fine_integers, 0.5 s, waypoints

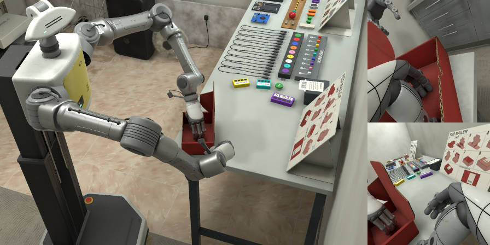R 642 -38 968, -46 60 -66, 80 60 -1, 50, tips 13 18 134, 24 83 136, 7 84 136, -11 84 132. L 531 191 838, 1 0 -100, -45 89 -1, 49, tips 13 -18 134, 25 -84 135, 6 -82 135, -12 -84 132. Base. Camera 741 -1289 2240, -13 73 -67, 99 13 -4
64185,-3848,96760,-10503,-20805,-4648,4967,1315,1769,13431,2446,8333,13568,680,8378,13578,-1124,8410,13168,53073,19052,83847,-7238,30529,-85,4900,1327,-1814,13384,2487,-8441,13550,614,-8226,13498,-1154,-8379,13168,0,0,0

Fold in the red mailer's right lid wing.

68533,738,96195,-11486,-18616,-6406,4894,1325,1839,13352,2485,8298,13570,629,8497,13512,-1126,8395,13166,52980,19191,82962,-7201,30522,-148,3426,1319,-2066,13389,2492,-8195,13553,614,-8318,13497,-1152,-8390,13170,-9,-28,-3
